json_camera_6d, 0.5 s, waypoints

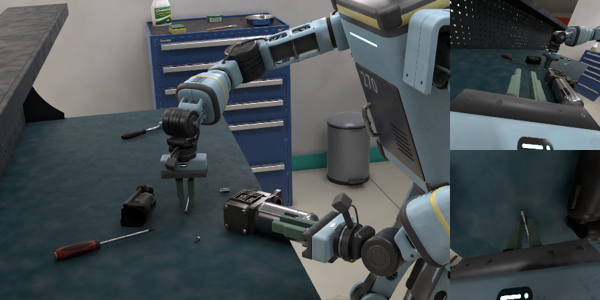R -97 131 1632, 4 94 33, -100 3 5, 13. L 108 140 1224, -81 -16 57, 59 -30 75, 18. Base. Camera 697, -5 -94 -34
{"right": {"position": [-0.097, 0.131, 1.632], "rotation": [-0.037, 0.329, -0.944, -0.998, 0.028, 0.049], "gripper": 0.013}, "left": {"position": [0.108, 0.140, 1.224], "rotation": [-0.048, -0.942, -0.332, 0.587, -0.296, 0.753], "gripper": 0.018}, "base": [0.000, 0.000, 0.000]}

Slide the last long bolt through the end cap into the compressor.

{"right": {"position": [-0.096, 0.139, 1.636], "rotation": [-0.028, 0.334, -0.942, -0.998, 0.038, 0.043], "gripper": 0.013}, "left": {"position": [0.108, 0.140, 1.224], "rotation": [-0.049, -0.942, -0.332, 0.587, -0.296, 0.753], "gripper": 0.018}, "base": [0.000, 0.000, 0.000]}
